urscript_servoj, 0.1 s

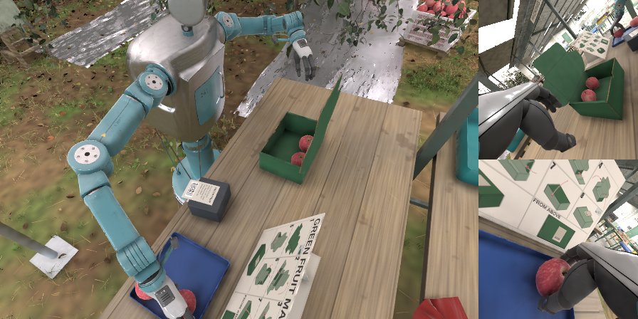R joints 63 88 -69 65 92 -36 8, 464 -709 34, 0 1 -100, 88 -48 -1, 66, tips 16 4 125, 21 85 125, 4 84 125. L joints 51 65 -25 128 78 -58 7, 494 208 203, 24 -23 -94, -68 65 -33, 59, tips 15 -10 124, 22 -84 125, 4 -84 125. Torso joints 212. Base. Camera 698 -720 810, -32 54 -78, 89 44 -6
servoj([1.0921, 1.5277, -1.2066, 1.1364, 1.6117, -0.6264, 0.1328]) # right
rq_move(81) # right
set_thumb([0.016, 0.004, 0.125]) # right
set_index([0.021, 0.085, 0.125]) # right
set_middle([0.004, 0.084, 0.125]) # right
servoj([0.8920, 1.1427, -0.4317, 2.2420, 1.3591, -1.0181, 0.1307]) # left
rq_move(97) # left
set_thumb([0.015, -0.010, 0.124]) # left
set_index([0.022, -0.084, 0.125]) # left
set_middle([0.004, -0.084, 0.125]) # left
set_torso([0.212])
set_base([0.000, 0.000, 0.0000])

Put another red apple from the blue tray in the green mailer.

rq_move(82) # right
set_thumb([0.015, 0.002, 0.125]) # right
set_index([0.022, 0.085, 0.125]) # right
set_middle([0.004, 0.079, 0.125]) # right
set_middle([0.004, -0.085, 0.125]) # left
